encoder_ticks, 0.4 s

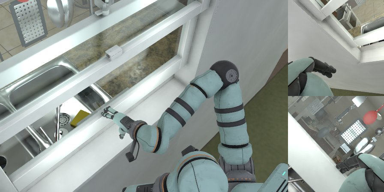R joints -12 137 27 131 92 -98 141, 414 -379 1312, 35 -36 -86, 61 -61 51, 81, tips 13 -10 103, 18 90 104, 3 91 105. L joints 153 39 -86 72 -106 120 -154, 342 -29 1541, 0 0 -100, -100 0 0, 81, tips 13 10 103, 18 -89 104, 3 -89 105. Torso joints 372. Camera 369 188 2188, -5 -62 -78, -100 1 6
1907,3603,2351,3535,3093,933,3656,81,13,-10,103,18,90,104,3,91,105,3785,2492,1071,2869,844,3416,290,81,13,10,103,18,-89,104,3,-89,105,372

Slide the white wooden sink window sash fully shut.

1758,3591,2399,3564,3007,908,3756,81,13,-10,103,18,88,104,3,88,106,3784,2484,1069,2858,844,3416,284,81,13,10,103,18,-89,104,3,-89,105,371
